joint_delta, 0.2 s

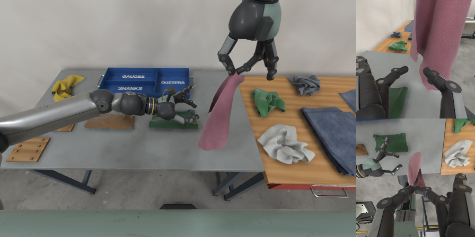R joints 150 27 -120 109 -76 50 -106, 448 -147 427, -1 -1 -100, 0 -100 1, 0, tips 0 -11 143, 23 88 141, 0 5 144, -23 78 145. L joints 59 48 -78 116 -24 6 148, 485 -59 212, 14 -93 -34, -99 -12 -8, 31, tips 0 25 144, 23 -101 131, 0 -23 147, -23 -102 130. Torso joints 808. Base. Head 0 54. Camera 128 0 665, 58 0 -81, 0 -100 0

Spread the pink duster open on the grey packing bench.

Rt500512495i500502499m500484492r500500500 L492496506506502480536499t500500500i500497497m500500500r500499499 B500500500 E499500
